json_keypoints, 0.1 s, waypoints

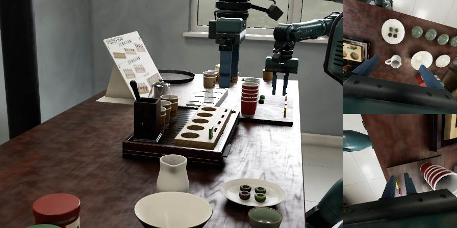R 286 -302 125, 0 0 -100, 100 0 0, 24. L 381 387 301, 0 0 -100, 0 100 0, 110. Base. Camera 264 1299 476, 24 -93 -27, -97 -26 2
{"right": {"points": [285.5, -303.0, 245.4, 264.1, -302.5, 125.3, 308.0, -302.4, 125.5]}, "left": {"points": [380.7, 387.1, 420.9, 380.7, 451.9, 300.9, 380.8, 321.9, 301.0]}, "base": [0.0, 0.0, 0.000]}

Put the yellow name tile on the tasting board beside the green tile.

{"right": {"points": [260.1, -363.8, 222.3, 238.0, -364.4, 102.3, 281.9, -364.3, 102.3]}, "left": {"points": [381.6, 387.0, 421.1, 381.6, 452.0, 301.1, 381.7, 322.0, 301.0]}, "base": [0.2, -0.1, 0.000]}
